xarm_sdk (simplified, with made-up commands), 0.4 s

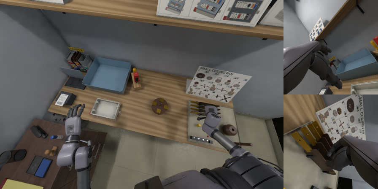R 217 -623 99, -24 -44 -86, 87 -50 1, 13, tips 15 33 124, 22 61 125, 5 61 125, -11 40 66, -27 38 60. L 448 280 328, 70 -12 -71, -70 12 -71, 96, tips 15 12 123, 26 -105 124, 5 -106 125, -16 -106 122, -40 -102 103. Base. Head -18 66. Camera 216 -19 915, 39 -13 -91, -31 -95 0
right.set_servo_cartesian([217.1, -622.5, 99.2, 179.3, 30.2, 59.7])
right.set_gripper_position(113)
right.move_thumb(15.1, 32.8, 124.0)
right.move_index(21.7, 60.5, 125.0)
right.move_middle(5.0, 60.6, 125.1)
right.move_ring(-11.3, 40.1, 66.5)
right.move_little(-27.1, 37.8, 59.8)
left.set_servo_cartesian([448.1, 279.7, 327.9, -135.0, -0.1, -100.0])
left.set_gripper_position(850)
left.move_thumb(15.0, 12.0, 123.1)
left.move_index(25.9, -105.5, 124.4)
left.move_middle(5.0, -106.2, 125.3)
left.move_ring(-16.1, -106.3, 121.7)
left.move_little(-39.7, -102.0, 103.2)
base.move(0.0, 0.0, 0.0)
head.move(-18.0, 66.0)

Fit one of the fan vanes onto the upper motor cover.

right.set_servo_cartesian([217.5, -621.5, 82.8, 179.5, 29.7, 59.8])
right.set_gripper_position(116)
right.move_thumb(15.4, 32.7, 123.8)
right.move_index(21.6, 60.7, 125.0)
right.move_middle(5.0, 61.3, 125.0)
right.move_ring(-11.3, 40.0, 66.5)
right.move_little(-27.1, 37.0, 59.3)
left.set_servo_cartesian([448.1, 280.1, 328.0, -135.0, -0.1, -100.0])
left.move_thumb(15.0, 11.9, 123.1)
left.move_index(25.9, -105.4, 124.4)
base.move(0.1, 0.1, 0.0)
head.move(-17.9, 66.0)
